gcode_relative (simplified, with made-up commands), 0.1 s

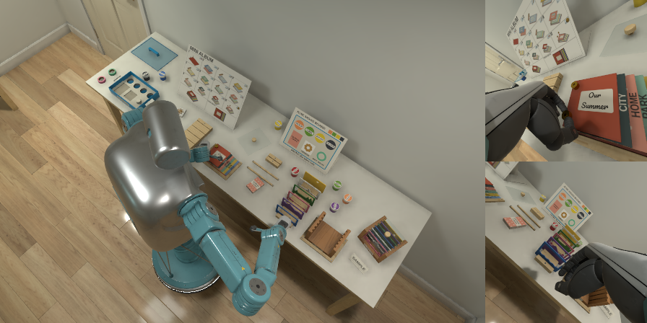R 329 -361 972, 0 0 -100, 95 30 0, 11, tips 15 33 125, 22 60 126, 4 60 125. L 304 197 829, 0 0 -100, -50 -86 0, 5, tips 18 -32 106, 18 -60 108, 7 -44 72. Base. Camera -90 -664 2438, 28 40 -87, 82 -57 1

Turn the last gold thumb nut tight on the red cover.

T1 G91 G1 X0.0 Y0.0 Z0.0 A0.0 B0.0 C0.0 S11.5
T2 G91 G1 X0.5 Y0.4 Z-0.3 A0.0 B0.0 C-5.8 S0.0
T2 M100 (thumb) -0.3 -1.2 -1.0
T2 M100 (middle) 0.0 -0.1 -1.8
